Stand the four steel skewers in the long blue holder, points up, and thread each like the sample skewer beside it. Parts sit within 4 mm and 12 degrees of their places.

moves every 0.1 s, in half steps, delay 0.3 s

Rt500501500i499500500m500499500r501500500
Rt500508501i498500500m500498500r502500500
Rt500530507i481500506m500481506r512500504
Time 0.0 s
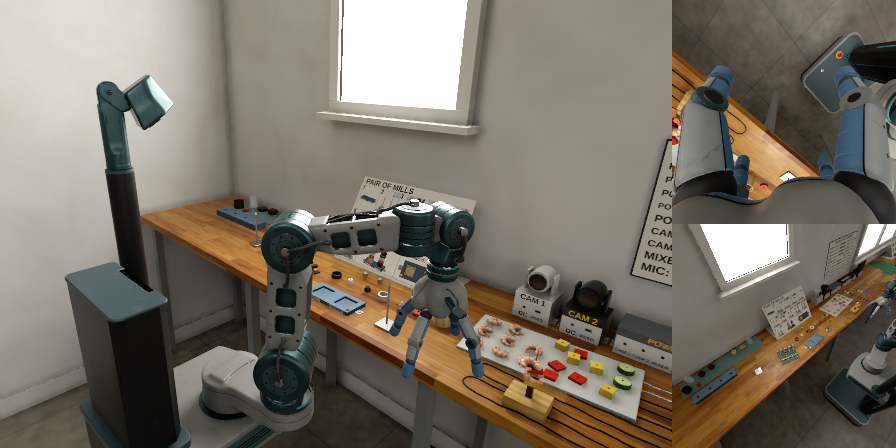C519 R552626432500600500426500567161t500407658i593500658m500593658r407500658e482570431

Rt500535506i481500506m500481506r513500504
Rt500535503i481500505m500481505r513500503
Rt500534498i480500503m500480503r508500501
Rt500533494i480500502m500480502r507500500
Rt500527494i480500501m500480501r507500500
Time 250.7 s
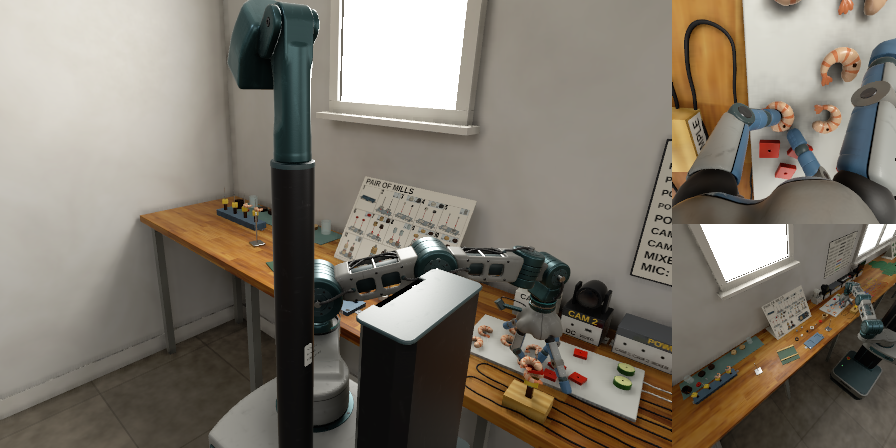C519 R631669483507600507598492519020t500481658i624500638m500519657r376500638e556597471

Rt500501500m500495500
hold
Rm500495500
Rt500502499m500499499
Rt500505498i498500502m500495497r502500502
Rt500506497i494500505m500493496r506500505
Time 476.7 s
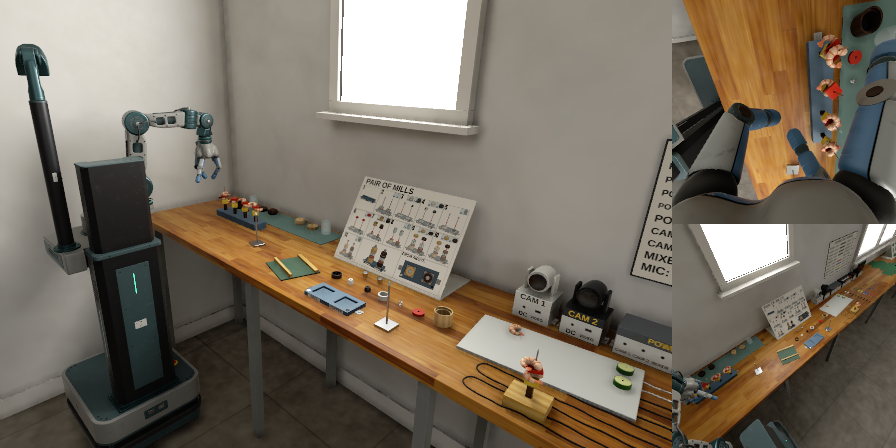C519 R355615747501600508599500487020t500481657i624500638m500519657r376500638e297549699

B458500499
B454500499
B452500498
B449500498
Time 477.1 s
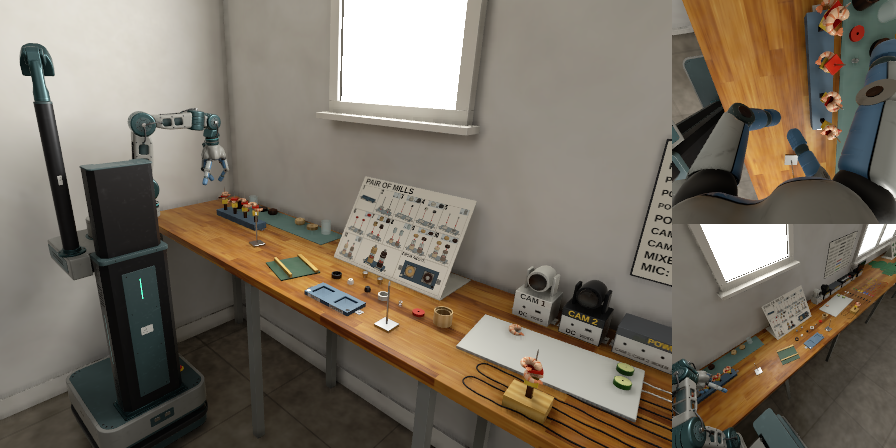C519 R367615736501600508599500487020t500481657i624500638m500519657r376500638e310549687

B446500498
B444500499
B442500499
B439500499
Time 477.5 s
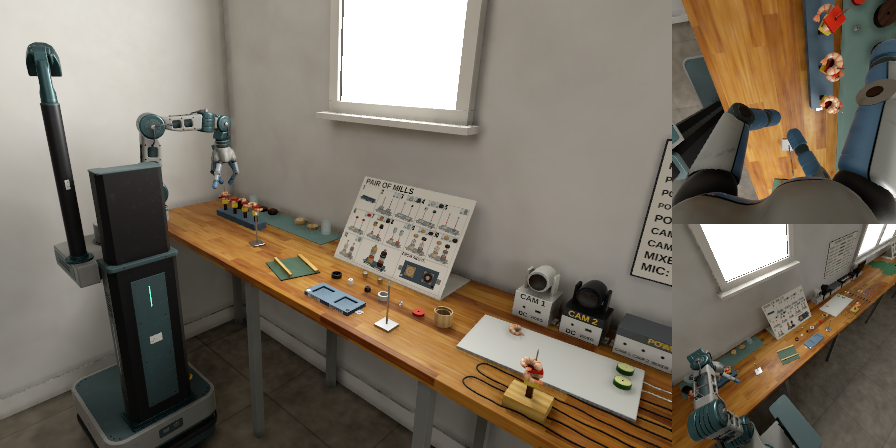C519 R381615722501600508599500487020t500481657i624500638m500519657r376500638e326549672

B437500498
B435500498
B433500498
B431500498
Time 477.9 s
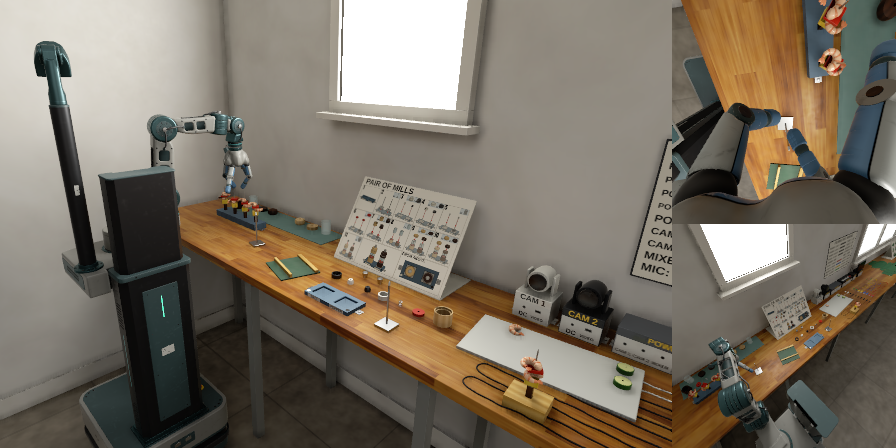C519 R400615704501600508599500486020t500481657i624500638m500519657r376500638e345549654

B430500498
B429500498
B428500498
B426500498
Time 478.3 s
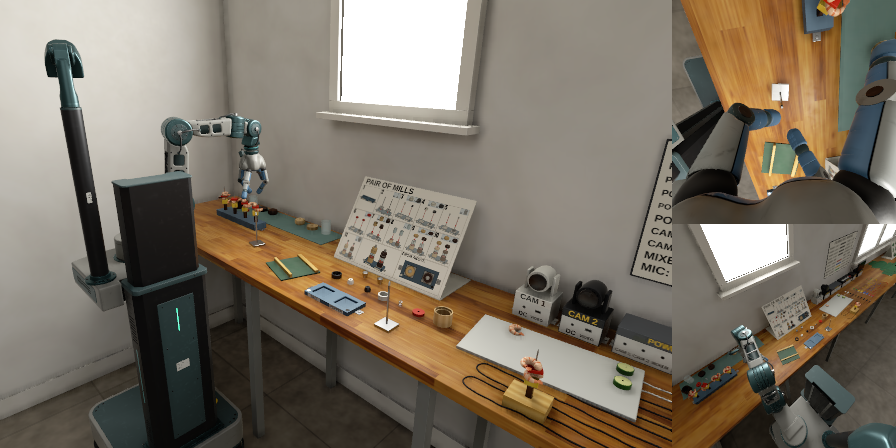C519 R425615680501600508599500486020t500481657i624500638m500519657r376500638e367549633

B425500498
B425500498
B425500498
B424501498
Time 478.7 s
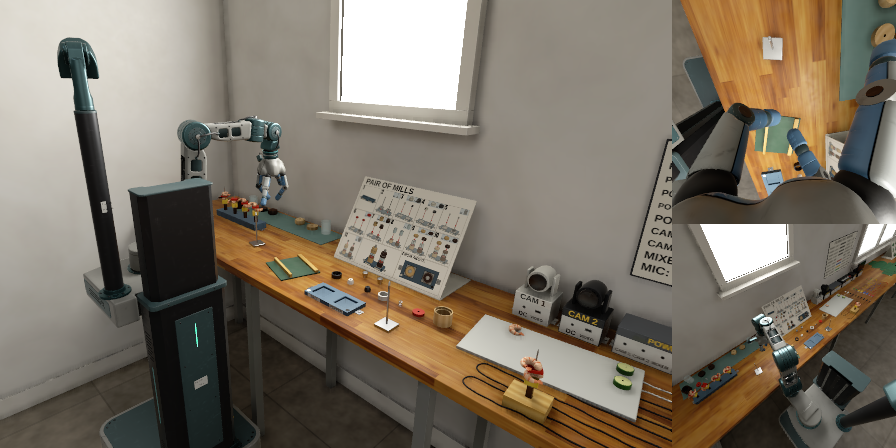C519 R445615660501600508599500485020t500481657i624500638m500519657r376500638e390549610

B423501498
B423500499
B424500500
R499500502 B424500499
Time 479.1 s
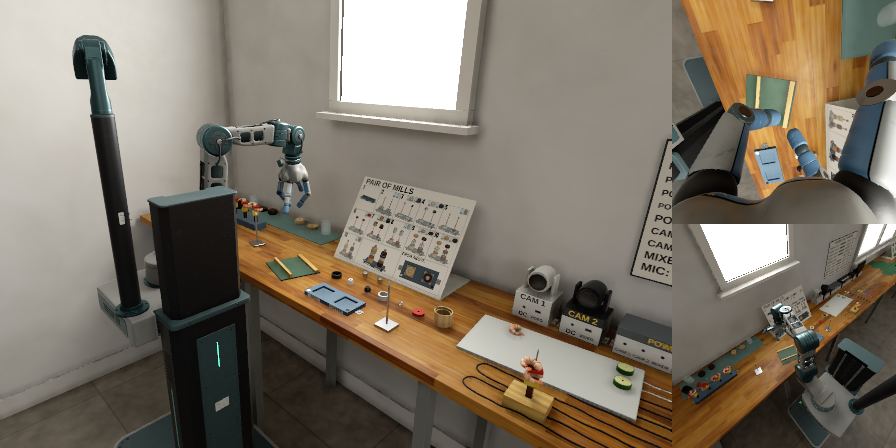C519 R473615633501600508599500484020t500481657i624500638m500519657r376500638e413549586

B425500498
B425500498
B426500498
B427500498
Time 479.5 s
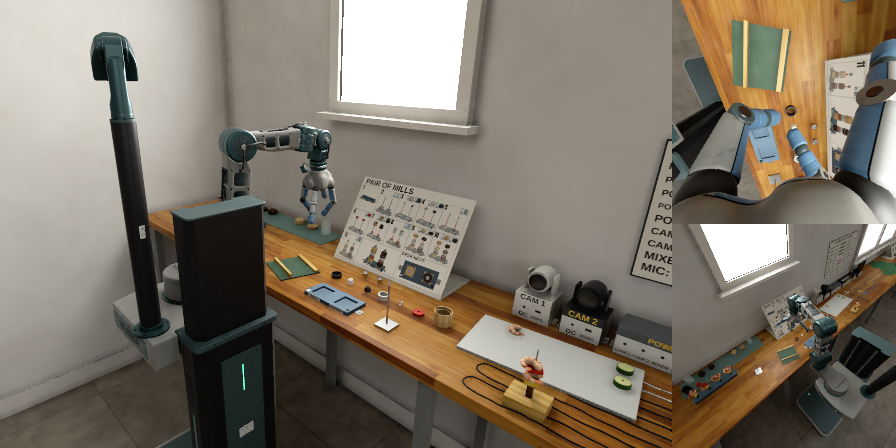C519 R496615609501600508599500484020t500481657i624500638m500519657r376500638e437549563

B428500498
B430500498
B431500498
B433500498
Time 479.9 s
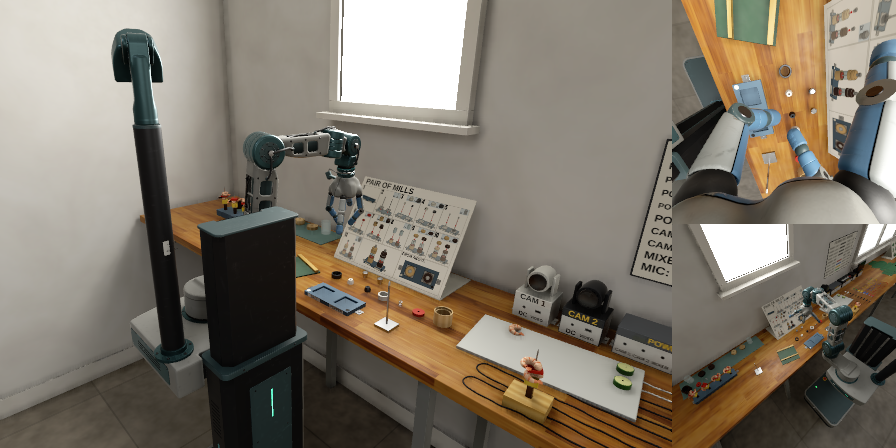C519 R519615586501600508599500484020t500481657i624500638m500519657r376500638e460549539

B435500498
B437500498
B438500498
B440500499
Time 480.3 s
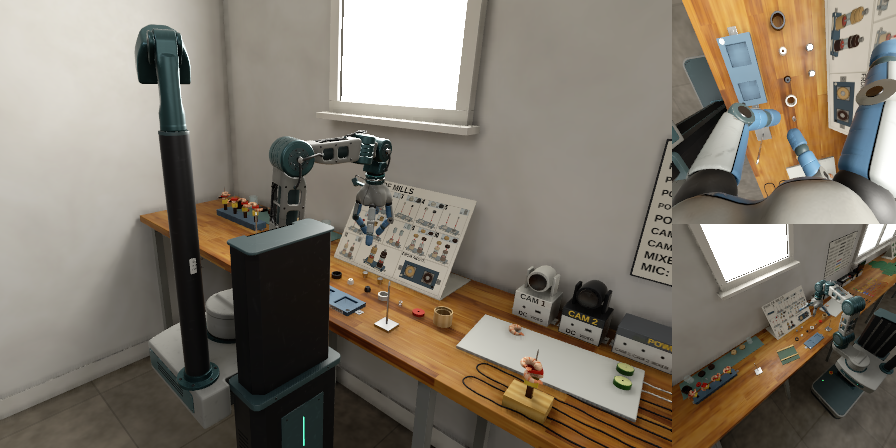C519 R540615564501600508599500483020t500481657i624500638m500519657r376500638e480549518

B443500499
B446500499
B449500498
B451500498
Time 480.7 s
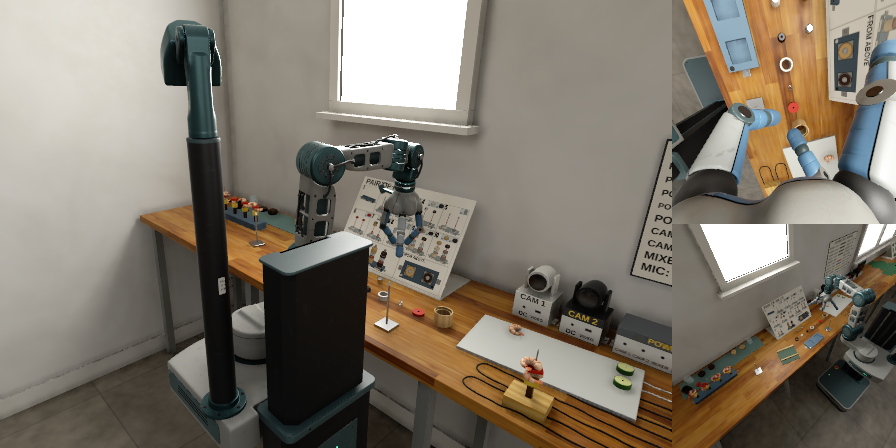C519 R556615547501600508599500483020t500481657i624500638m500519657r376500638e499549499

B454500499
B457500499
B460500499
B463500499
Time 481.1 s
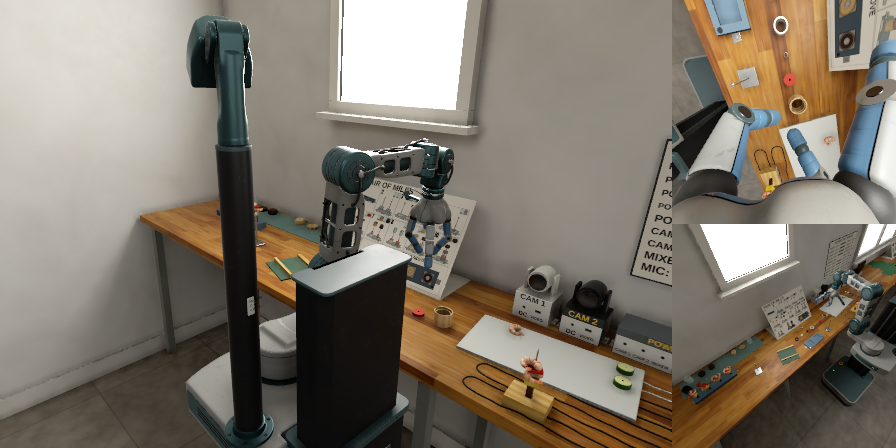C519 R572615531501600508598500482020t500481657i624500638m500519657r376500638e514549484

B466500499
B469500499
B473500499
B477500500
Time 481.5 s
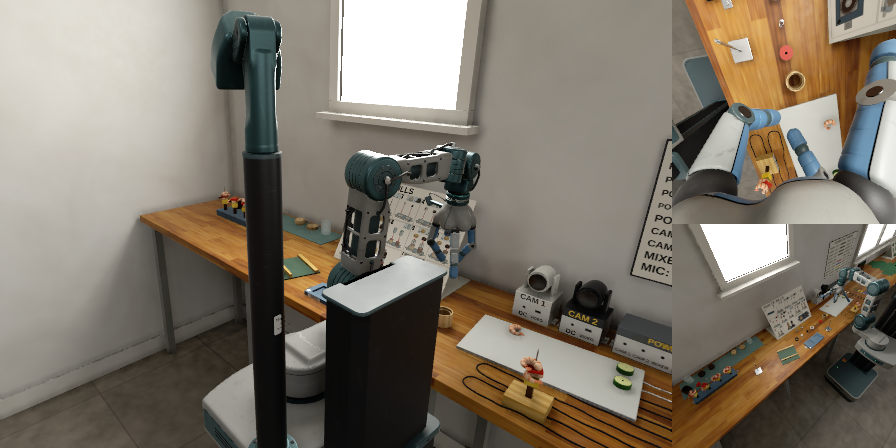C519 R584615518501600508598500482020t500481657i624500638m500519657r376500638e525549472

B480500500
B483500500
B487500500
B491500500
